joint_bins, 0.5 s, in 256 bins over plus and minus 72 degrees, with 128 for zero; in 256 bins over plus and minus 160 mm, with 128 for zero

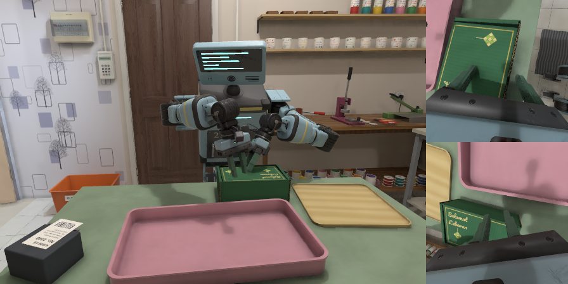R joints 131 12 -87 53 99 -86 19, 672 -65 137, 9 21 -97, 39 -90 -16, 30. L joints 104 27 -65 112 69 -78 -17, 512 -3 87, 27 -49 -83, -95 2 -32, 91. Torso joints 310. Base. Camera 1501 -226 472, -96 8 -27, 9 100 -1

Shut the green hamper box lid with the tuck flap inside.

134 137 122 147 120 132 105 69 129 128 127 128 129 129 128 209 126 128 128 128
